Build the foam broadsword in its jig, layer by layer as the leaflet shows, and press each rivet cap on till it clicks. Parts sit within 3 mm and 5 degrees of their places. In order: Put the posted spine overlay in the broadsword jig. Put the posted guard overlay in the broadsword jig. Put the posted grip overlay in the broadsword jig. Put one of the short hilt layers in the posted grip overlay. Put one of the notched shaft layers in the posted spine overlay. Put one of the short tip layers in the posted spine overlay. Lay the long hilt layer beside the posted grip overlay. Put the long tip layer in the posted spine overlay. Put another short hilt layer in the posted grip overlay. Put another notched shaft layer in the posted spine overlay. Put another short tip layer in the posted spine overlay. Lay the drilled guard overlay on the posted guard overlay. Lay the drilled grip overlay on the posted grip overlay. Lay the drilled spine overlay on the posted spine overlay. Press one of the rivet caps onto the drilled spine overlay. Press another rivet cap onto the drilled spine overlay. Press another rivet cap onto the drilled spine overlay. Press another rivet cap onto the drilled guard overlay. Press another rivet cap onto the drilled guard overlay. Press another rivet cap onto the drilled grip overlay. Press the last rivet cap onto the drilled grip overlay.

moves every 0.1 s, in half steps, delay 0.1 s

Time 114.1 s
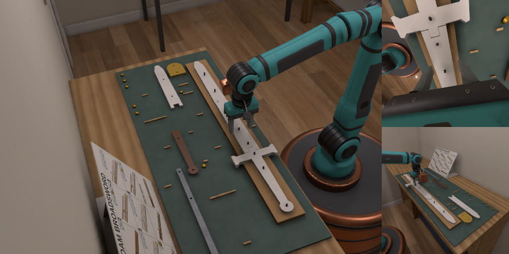C545 R533775526500600500406500465061

R404486591
R402494594
R402498594
R402498594
R402498594
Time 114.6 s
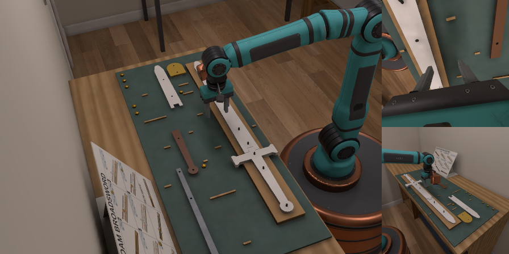C545 R512773545500600499406500465061

R402500594
R402500594
R400498595
R400498595
R402502594
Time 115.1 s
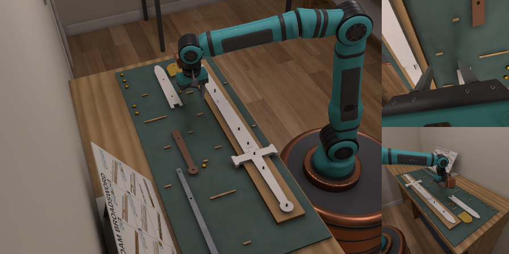C545 R490773565500600499406500465061

R408510588
R416518578
R439526558
R462530535502502501500
R484526515
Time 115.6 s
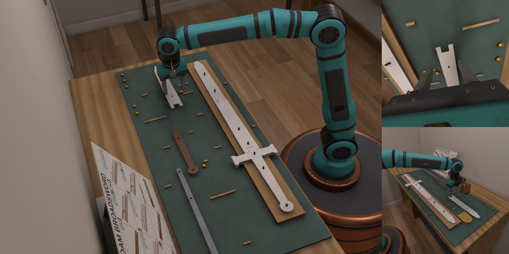C545 R472776582501600499406500465061

R495518506
hold
R503502499
hold
hold
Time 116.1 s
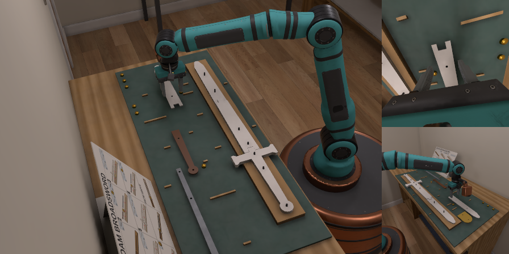C545 R470780583500600500406500466061

hold
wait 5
R503516497
R503532497
R503542497
R503536499
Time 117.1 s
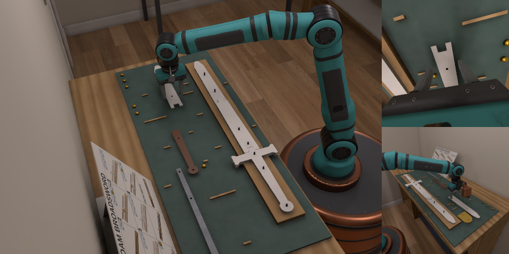C545 R470782583500600500406500466061

R503526499
R501514498
R503506499
R503502499
hold
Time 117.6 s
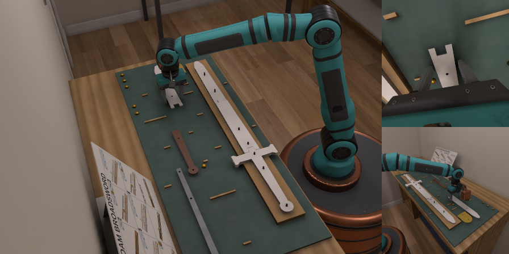C545 R470788582500600500406500466061

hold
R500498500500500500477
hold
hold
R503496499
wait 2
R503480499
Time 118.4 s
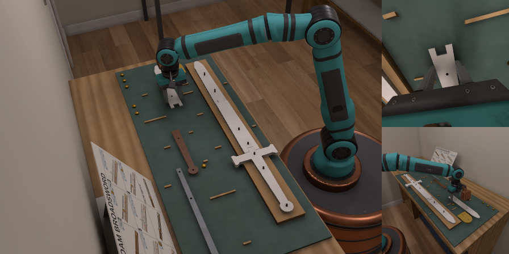C545 R470788583500600500406500466047

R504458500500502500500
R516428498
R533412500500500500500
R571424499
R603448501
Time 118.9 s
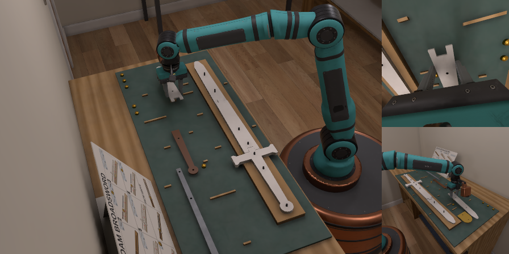C545 R472779583500600500406500466049

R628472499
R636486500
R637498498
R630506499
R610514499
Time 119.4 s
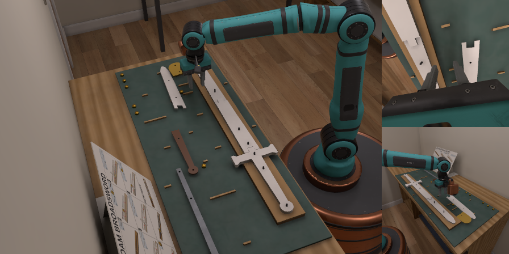C545 R498772583500600500406500466038

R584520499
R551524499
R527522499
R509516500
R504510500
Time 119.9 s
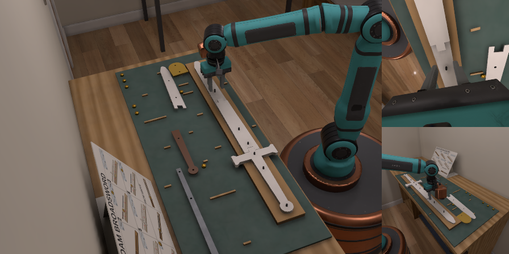C545 R514777583500600500406500466038

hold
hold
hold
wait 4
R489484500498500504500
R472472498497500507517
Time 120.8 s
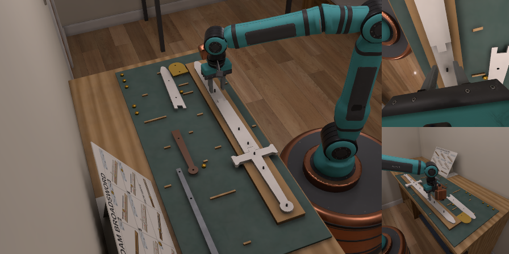C545 R515778583500600500406500466038

R436466495494502513500
R404472494494504519500
R376480492492504523500
R365490492491504525500
R367500493492504523500
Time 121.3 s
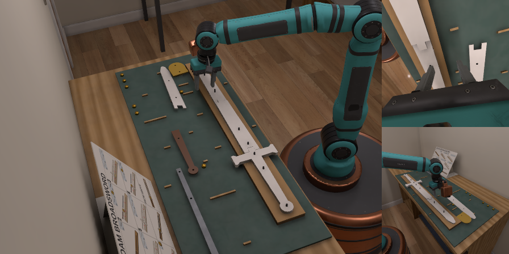C545 R500773582491600496406490468055

R376510492492504523500
R406520495494504519500
R438524496495504515500
R472522498
R491516500
